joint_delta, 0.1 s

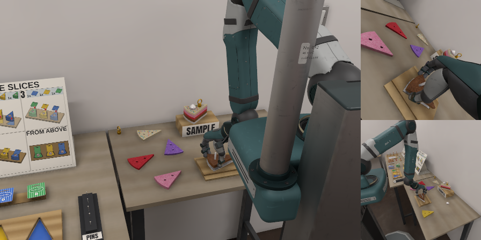R joints -22 58 136 -51 -3, 399 149 41, 1 -3 -100, 92 40 0, 54, tips 15 12 124, 22 80 125, 4 82 125. Torso joints 770. Base. Camera -562 445 785, 84 -16 -51, -17 -98 2

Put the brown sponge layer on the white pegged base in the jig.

R500517491492500485t501509499i499496500m500494499 B500500500
